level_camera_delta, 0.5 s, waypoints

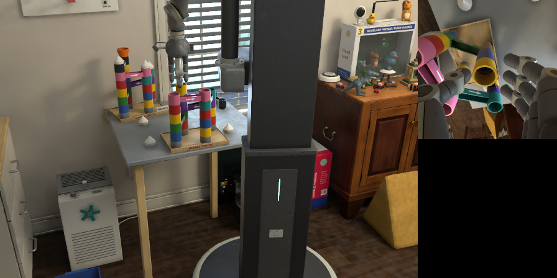R -132 544 1762, 0 100 0, -9 0 100, 53, tips 0 -39 176, 30 34 178, 0 37 178, -30 36 178. Base. Camera 1526, -1 42 91, 100 1 0

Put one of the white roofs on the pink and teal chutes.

R408550488500500500505t500497500i500504500m500502500r500503500 B500500500
